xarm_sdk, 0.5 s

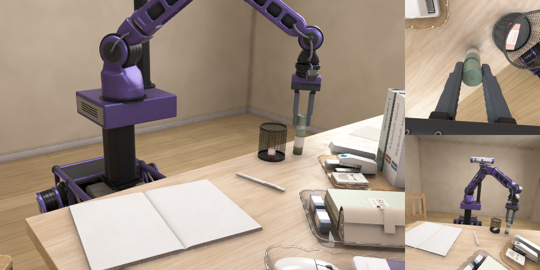R 491 345 855, 0 0 -100, -75 -66 0, 27. Camera 1202 -590 1193, -74 59 -32, 61 79 2
arm.set_servo_cartesian([491.0, 345.1, 855.2, 179.8, 0.1, -49.0])
arm.set_gripper_position(287)

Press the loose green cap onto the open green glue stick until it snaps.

arm.set_servo_cartesian([491.0, 345.1, 861.7, 179.8, 0.1, -49.0])
arm.set_gripper_position(404)
